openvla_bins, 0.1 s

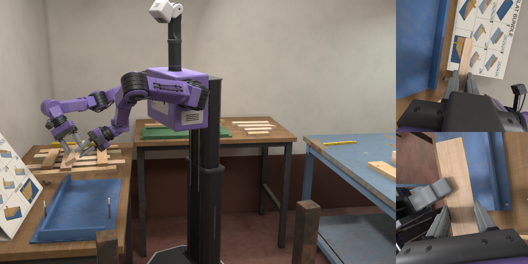R -531 78 1709, 50 87 -1, -87 50 3, 49. L -500 87 1661, -78 56 -28, -49 -82 -30, 17. Base. Camera 1530, 1 -96 -27

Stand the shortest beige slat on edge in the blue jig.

128 128 128 129 128 128 168 128 128 128 128 128 128 25 128 128 128
